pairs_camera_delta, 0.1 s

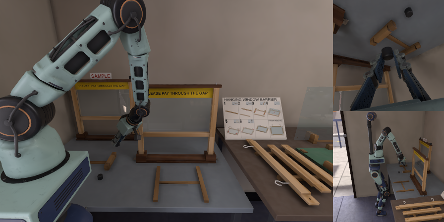R -256 156 820, -55 61 56, -54 25 -80, 24. Base. Camera 582, -1 -95 -30

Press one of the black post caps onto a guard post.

position x=+4 y=-56 z=-19 rotation rx=+0.9 ry=-0.1 rz=+1.9 grip=-24 | base forward=+0 left=+0 turn_left=+0.0
